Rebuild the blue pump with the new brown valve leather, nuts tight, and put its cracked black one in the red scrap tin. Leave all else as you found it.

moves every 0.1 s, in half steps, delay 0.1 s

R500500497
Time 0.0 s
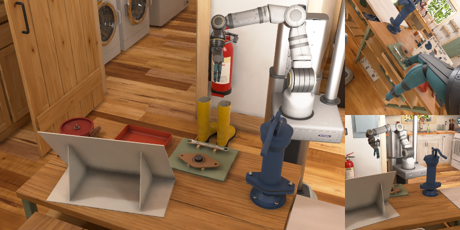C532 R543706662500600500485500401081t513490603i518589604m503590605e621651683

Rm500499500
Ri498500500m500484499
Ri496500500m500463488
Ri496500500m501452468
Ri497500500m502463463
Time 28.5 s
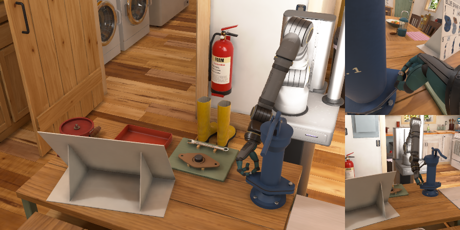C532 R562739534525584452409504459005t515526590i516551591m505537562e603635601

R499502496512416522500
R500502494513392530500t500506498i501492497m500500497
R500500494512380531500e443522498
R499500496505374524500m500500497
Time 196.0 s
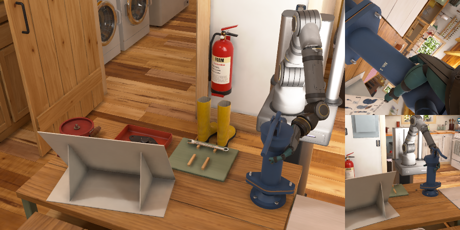C532 R574706527404528496507511401081t512486602i517589604m503589606e612630608

Rt496500499
Rt498502500i500499500
Rt500503501
Rt504504502
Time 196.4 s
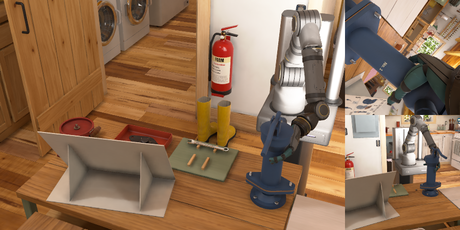C532 R574706527404528496507512401081t507486600i518589604m503590606e612630608

Rt504503502
Rt504502502
hold
Rt502501501
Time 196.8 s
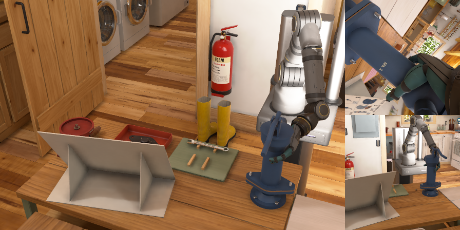C532 R574706527404528496508512401081t512488603i517589604m503590606e612630608

hold
Rt501502501
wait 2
R511498500
R528494500t499502500
R555488501
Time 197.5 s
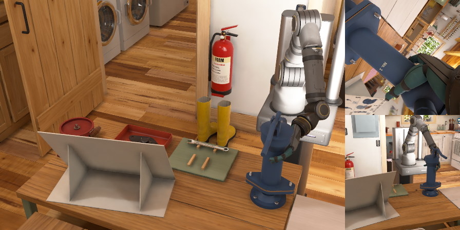C532 R575706527404528496508511401081t514489603i517589604m503590606e612630608

R575482500t499501500
R582478502t500499500
R581476500
R558480501t500499500
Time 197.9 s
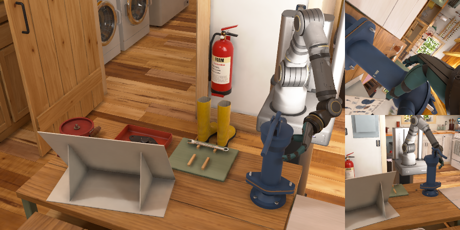C532 R585704527404528496508511401081t513490603i517589604m503590606e614629609

hold
R513494501
hold
hold
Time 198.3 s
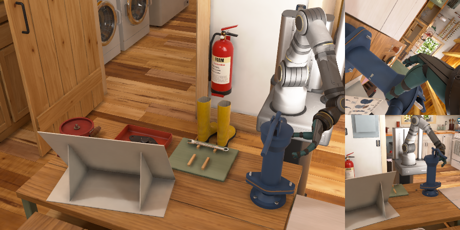C532 R591702527404528496508512401081t513489603i517589604m503590606e616629610

hold
hold
hold
R497502497
R496502496
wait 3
